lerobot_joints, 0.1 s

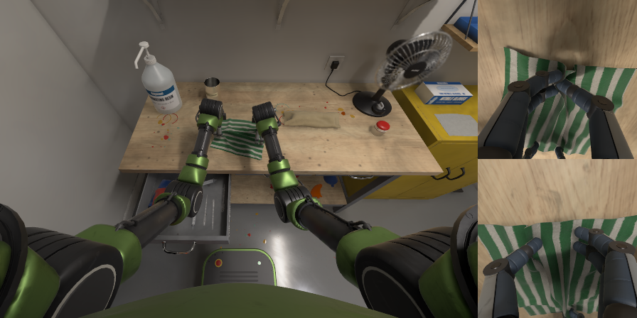R joints -14 28 80 -15 -72 -157, 680 -104 919, -2 0 -100, -99 17 2, 44, tips 0 -30 146, 12 32 147, -12 30 147. L joints -12 30 77 -6 -68 -171, 701 100 926, 0 0 -100, 100 -6 0, 0, tips 0 7 144, 12 -2 146, -12 -4 144. Torso joints 647. Base. Head 0 58. Camera 104 0 1638, 53 0 -85, 0 -100 0
{"right_j1.pos": -13.6, "right_j2.pos": 27.9, "right_j3.pos": 80.1, "right_j4.pos": -15.4, "right_j5.pos": -71.9, "right_j6.pos": -156.7, "right_grip.pos": 35, "right_thumb_x.pos": 0.0, "right_thumb_y.pos": -30.2, "right_thumb_z.pos": 145.5, "right_index_x.pos": 11.5, "right_index_y.pos": 32.0, "right_index_z.pos": 147.0, "right_middle_x.pos": -11.5, "right_middle_y.pos": 29.9, "right_middle_z.pos": 147.0, "left_j1.pos": -12.0, "left_j2.pos": 30.2, "left_j3.pos": 77.3, "left_j4.pos": -5.9, "left_j5.pos": -67.8, "left_j6.pos": -171.5, "left_grip.pos": 0, "left_thumb_x.pos": 0.0, "left_thumb_y.pos": 7.3, "left_thumb_z.pos": 143.8, "left_index_x.pos": 11.5, "left_index_y.pos": -2.0, "left_index_z.pos": 145.8, "left_middle_x.pos": -11.5, "left_middle_y.pos": -4.2, "left_middle_z.pos": 144.2, "t1.pos": 647.3, "forward.pos": 0.0, "left.pos": 0.0, "turn_left.pos": 0.0, "pan.pos": 0.0, "tilt.pos": 58.0}

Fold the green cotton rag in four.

{"right_j1.pos": -13.6, "right_j2.pos": 28.5, "right_j3.pos": 79.0, "right_j4.pos": -15.5, "right_j5.pos": -71.7, "right_j6.pos": -156.4, "right_grip.pos": 34, "right_thumb_x.pos": 0.0, "right_thumb_y.pos": -31.1, "right_thumb_z.pos": 145.6, "right_index_x.pos": 11.5, "right_index_y.pos": 29.0, "right_index_z.pos": 147.0, "right_middle_x.pos": -11.5, "right_middle_y.pos": 28.8, "right_middle_z.pos": 147.0, "left_j1.pos": -12.0, "left_j2.pos": 30.2, "left_j3.pos": 77.3, "left_j4.pos": -5.9, "left_j5.pos": -67.9, "left_j6.pos": -171.4, "left_grip.pos": 0, "left_thumb_x.pos": 0.0, "left_thumb_y.pos": -21.2, "left_thumb_z.pos": 125.0, "left_index_x.pos": 11.5, "left_index_y.pos": 21.1, "left_index_z.pos": 131.9, "left_middle_x.pos": -11.5, "left_middle_y.pos": 15.0, "left_middle_z.pos": 133.7, "t1.pos": 647.3, "forward.pos": 0.0, "left.pos": 0.1, "turn_left.pos": 0.0, "pan.pos": 0.0, "tilt.pos": 58.0}
